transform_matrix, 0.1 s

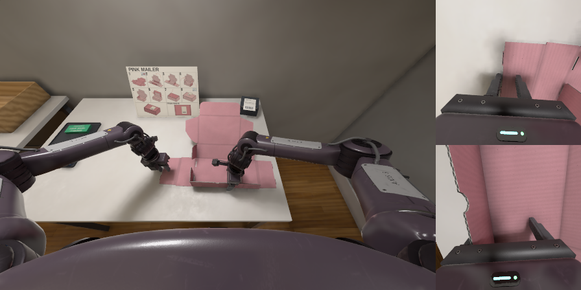R 403 -52 15, 3 15 -99, 100 -4 3, 90. L 455 274 15, 0 -12 -99, -3 -99 12, 31. Base. Head 0 54. Camera 122 2 690, 58 0 -81, 0 -100 0
right matrix: 0.034 0.999 0.032 0.403 0.988 -0.038 0.148 -0.052 0.149 0.026 -0.988 0.015; gripper: 0.090
left matrix: 1.000 -0.028 0.001 0.455 -0.027 -0.992 -0.123 0.274 0.004 0.123 -0.992 0.015; gripper: 0.031
base: 0.000 0.000 0.000
head: 0.000 0.948

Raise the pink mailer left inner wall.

right matrix: 0.035 0.999 0.002 0.401 0.987 -0.034 0.154 -0.051 0.154 -0.003 -0.988 0.003
left matrix: 1.000 -0.030 0.000 0.455 -0.030 -0.989 -0.142 0.265 0.004 0.142 -0.990 0.011; gripper: 0.030
